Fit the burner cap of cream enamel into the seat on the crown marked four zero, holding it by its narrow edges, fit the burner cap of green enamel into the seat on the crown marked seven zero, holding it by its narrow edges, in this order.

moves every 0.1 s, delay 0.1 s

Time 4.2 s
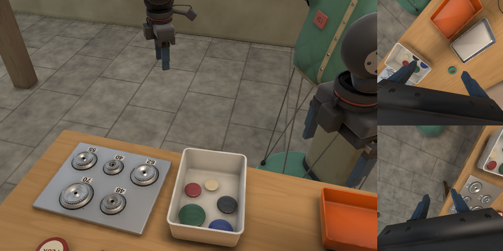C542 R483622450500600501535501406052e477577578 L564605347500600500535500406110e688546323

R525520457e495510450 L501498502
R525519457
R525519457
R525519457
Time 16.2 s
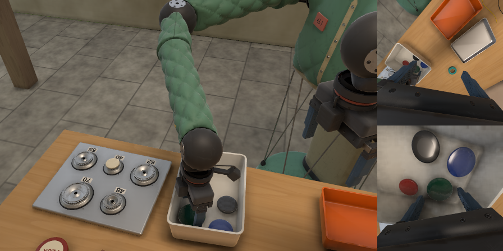C542 R504674364492600497531500405082e493601491 L564605347500600500535500406110e688545323

hold
hold
hold
R501498501
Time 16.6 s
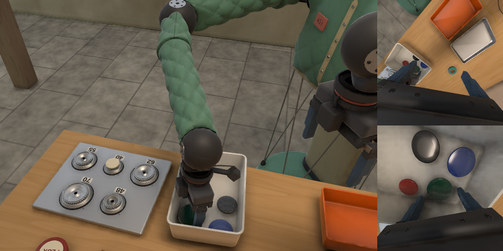C542 R503675364492600497531500405082e493602491 L564605347500600500535500406110e688545323

hold
hold
hold
R501498501
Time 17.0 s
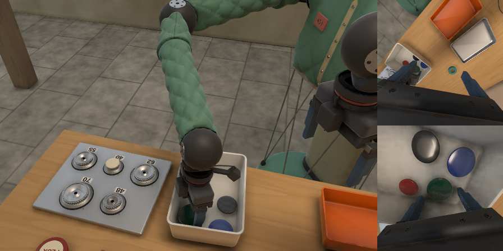C542 R504674364492600497531500405082e493602491 L564605347500600500535500406110e688545323

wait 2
R501504501
R501509501
R500512501
R500509501
R500505501
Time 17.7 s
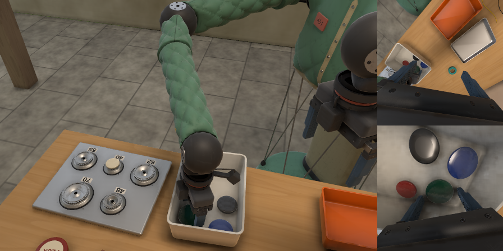C542 R504678364492600497531500405082e493604491 L564605347500600500535500406110e688545323

R501501501
hold
R501499502500500500460
R500498502500500500460
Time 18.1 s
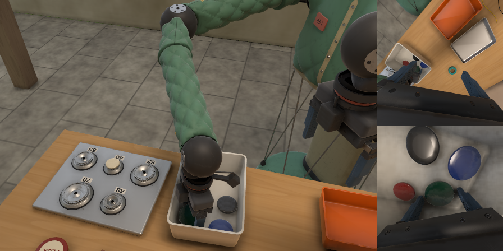C542 R504680364492600497531500405082e493605490 L564605347500600500535500406110e688545323

R500498501500500500460
R500498501500500500460
R501498501500500500490
R501498501500500500490
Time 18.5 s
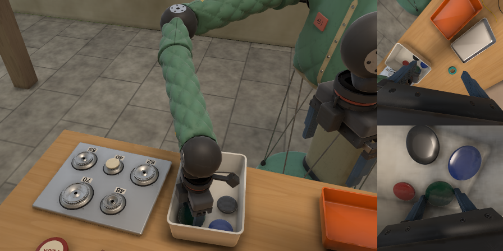C542 R503680364492600498531500405069e494605490 L564605347500600500535500406110e688545323

R501498501499500500490
hold
hold
hold
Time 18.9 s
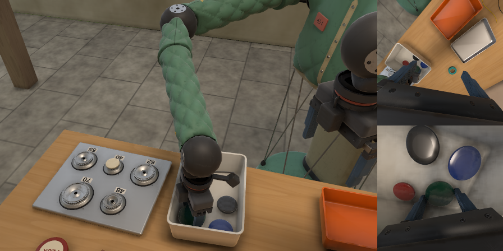C542 R503680364492600497531500405069e493605491 L564605347500600500535500406110e688545323

hold
R501487501e503494494
R501475501
R500460501
R500452502
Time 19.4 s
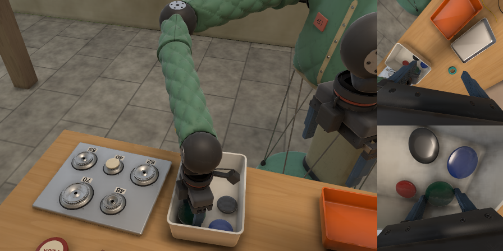C542 R503675364492600497531499405069e493602491 L564605347500600500535500406110e688545323

R496446502e501475495
R489451504
R472466506
R457486509500499500500
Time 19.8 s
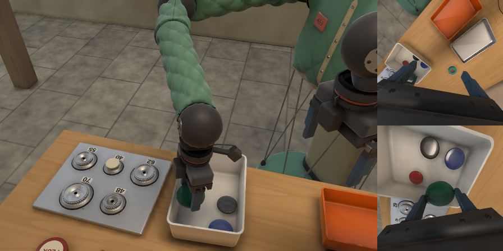C542 R501656364492600497531500405069e492591492 L564605347500600500535500406110e688545323

R449499511e498505503
R448505511e499506501
R447506512500499501500e499509499
R449507512e500511497
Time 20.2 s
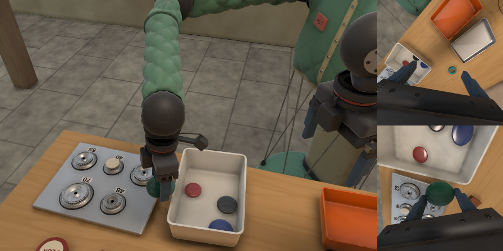C542 R482654368492600497532500405069e490591497 L563605347500600500535500406110e688545323

R449507511e502510495
R448507511500499500500e504510491
R448506511
R449506511
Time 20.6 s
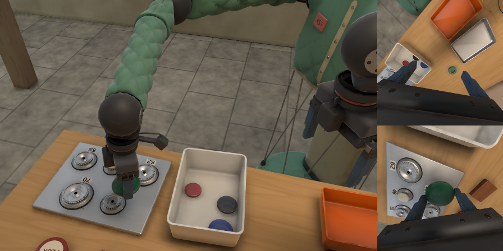C542 R460658371492600497533500406069e489593498 L564605347500600500535500406110e688546323

R449508511500499501500
R450511511
R454516510e517515473
R460520509e519516468
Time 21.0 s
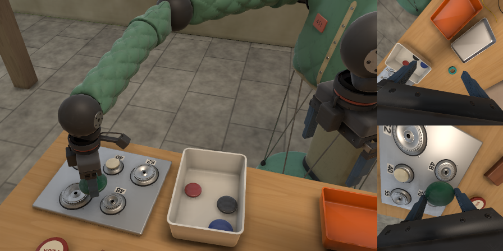C542 R438662375492600497534500406069e491598495 L564605347500600500535500406110e688546324

R475521507499499501500e518517471
R489520505e514519478
R497510502e512512480
hold
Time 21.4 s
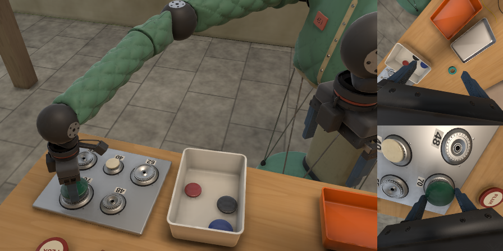C542 R426670377492600497535500406069e494602490 L563605347500600500535500406110e688544323

hold
hold
hold
hold
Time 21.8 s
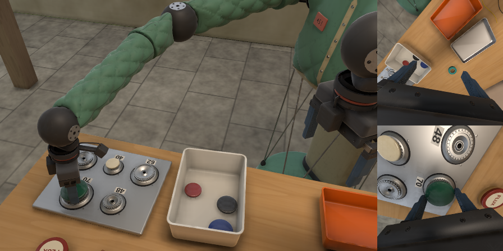C542 R426672377492600497535500406069e494603490 L564605347500600500535500406110e688545323

hold
R501501503
R502504503
R502504503
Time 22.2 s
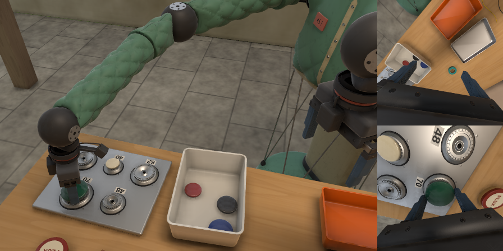C542 R426672377492600497535500406069e494603490 L564605347500600500535500406110e688545323

R502502502
R501501502
hold
hold
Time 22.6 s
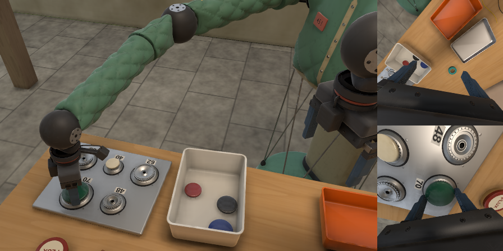C542 R426674378492600497535500406069e494604490 L564605347500600500535500406110e688545323

hold
hold
R502500502500500500515
hold
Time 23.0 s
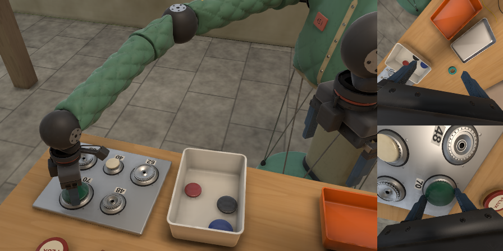C542 R426674378492600497535500406069e494604490 L564605347500600500535500406110e688545323

hold
R501500502
hold
hold
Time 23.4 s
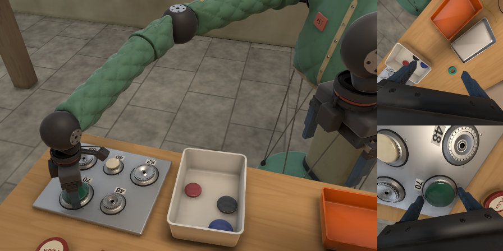C542 R426675378492600497535500406084e494605489 L564605347500600500535500406110e688545323

hold
hold
R502490502
R502481502500500500516
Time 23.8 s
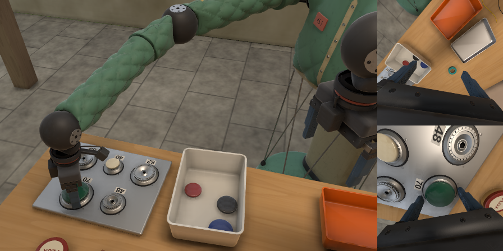C542 R426675378492600497535500406084e494605489 L564605347500600500535500406110e688545323

R503469503
R506462505
R508456508e498479502
R510455511
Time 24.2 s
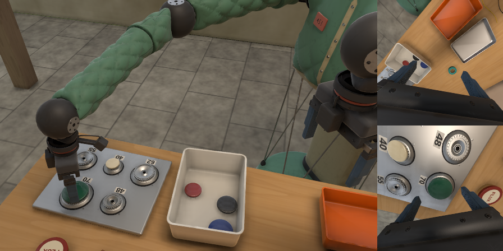C542 R427664378492600497535500406100e492600492 L564605347500600500535500406110e688545323

R511457512
R513463513
R512470511
R508479509
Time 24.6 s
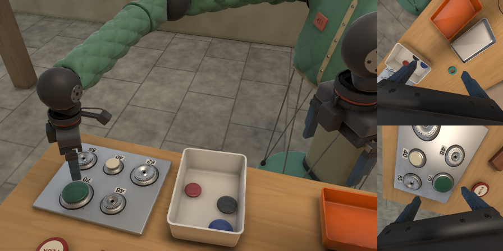C542 R431648382491600497535500406100e487590501 L564605347500600500535500406110e688546323

R505489505
R502495503
hold
hold
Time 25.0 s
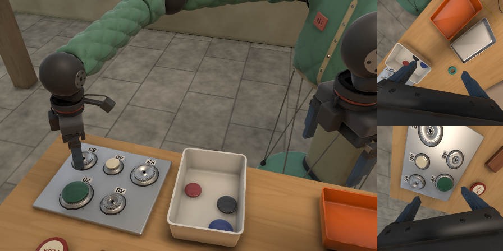C542 R433643384492600497535500406100e486587504 L564605347500600500535500406110e688545323

R501497502
hold
hold
hold
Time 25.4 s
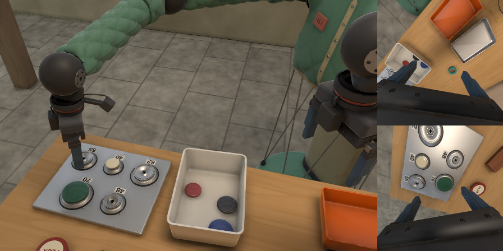C542 R433642385492600497535500406100e486587505 L564605347500600500535500406110e688545323

hold
hold
hold
hold
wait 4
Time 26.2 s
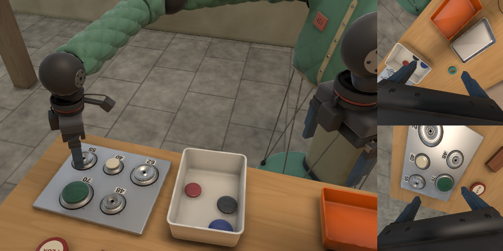C542 R433642384492600497535500406100e486587505 L564605347500600500535500406110e688545323

hold
hold
hold
hold
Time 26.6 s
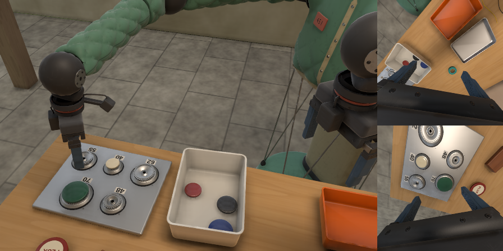C542 R433642384492600497535500406100e486587505 L564605347500600500535500406110e688545323

done
